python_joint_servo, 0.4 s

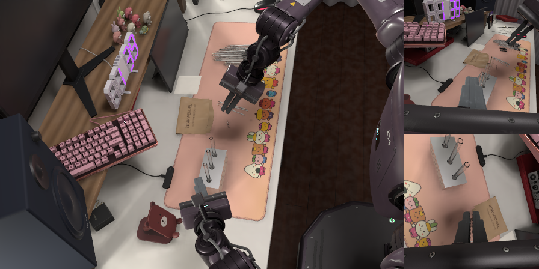R joints 112 58 -106 122 -62 -8 71, 513 -158 923, 47 22 -85, 88 -18 44, 4. L joints 97 68 -116 114 -4 17 -102, 536 92 935, 41 -85 -34, -90 -43 0, 0. Torso joints 620. Base. Camera 309 517 1837, 23 -52 -82, -97 -22 -13
right.servo_j([1.955, 1.010, -1.841, 2.129, -1.082, -0.142, 1.237])
right.gripper.move(0.004)
left.servo_j([1.697, 1.194, -2.017, 1.987, -0.075, 0.300, -1.786])
left.gripper.move(0.000)
torso.move(0.620)
base.move(0.000, 0.000, 0.000)

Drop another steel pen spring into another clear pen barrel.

right.servo_j([1.744, 1.095, -1.816, 2.330, -0.555, -0.654, 1.505])
right.gripper.move(0.000)
left.servo_j([1.695, 1.192, -2.017, 1.984, -0.074, 0.300, -1.787])
torso.move(0.621)
